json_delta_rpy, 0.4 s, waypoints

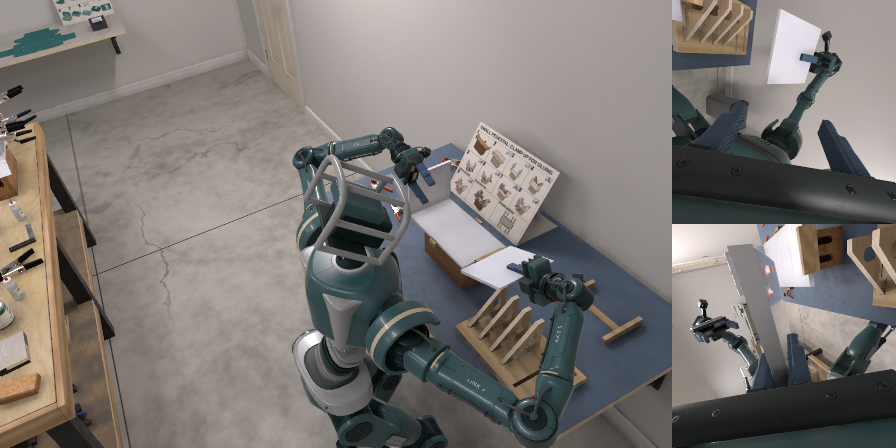R 401 -174 1133, 1 91 -42, 1 -42 -91, 9. L 350 144 1212, -1 -93 -36, 0 -36 93, 84. Base. Camera -325 -876 2163, 27 71 -65, 89 -44 -12

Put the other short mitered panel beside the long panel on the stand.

{"right": {"position": {"x": -8.3, "y": 54.2, "z": 34.8}, "rotation": {"roll": 23.9, "pitch": 0.3, "yaw": -0.7}, "grip": 0.00}, "left": {"position": {"x": 10.7, "y": -77.1, "z": -6.2}, "rotation": {"roll": -20.7, "pitch": 0.2, "yaw": 0.9}}, "base": {"forward": 0.5, "left": -0.5, "turn_left": 0.0}}
